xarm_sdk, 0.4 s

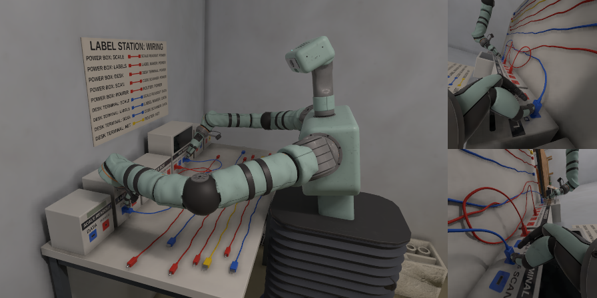R 641 -215 72, 49 2 -87, -3 100 0, 6, tips 16 28 103, 14 56 106, 6 37 53. L 633 267 77, 35 -5 -93, 8 100 -2, 6, tips 18 -27 103, 13 -53 105, 6 -37 53. Base. Camera 105 972 574, 28 -90 -34, -95 -31 4
right.set_servo_cartesian([641.0, -214.8, 72.0, -179.9, 29.5, -178.0])
right.set_gripper_position(67)
right.move_thumb(16.1, 27.5, 103.5)
right.move_index(13.9, 55.6, 105.7)
right.move_middle(5.6, 37.4, 53.2)
left.set_servo_cartesian([632.6, 267.0, 77.4, -178.7, 20.9, 175.6])
left.set_gripper_position(60)
left.move_thumb(17.6, -26.8, 103.1)
left.move_index(13.4, -52.8, 105.1)
left.move_middle(5.7, -37.3, 52.5)
base.move(0.0, 0.0, 0.0)

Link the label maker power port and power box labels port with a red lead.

right.set_servo_cartesian([616.4, -215.9, 105.1, -180.7, 29.0, -194.9])
right.set_gripper_position(120)
right.move_thumb(13.6, 22.7, 104.8)
right.move_index(13.1, 56.6, 105.7)
right.move_middle(5.6, 36.9, 59.8)
left.set_servo_cartesian([587.4, 292.2, 118.3, -179.2, 21.4, 191.0])
left.set_gripper_position(115)
left.move_thumb(13.9, -23.0, 104.2)
left.move_index(13.6, -57.3, 105.8)
left.move_middle(5.7, -36.1, 60.1)
base.move(-0.3, 0.0, 0.0)
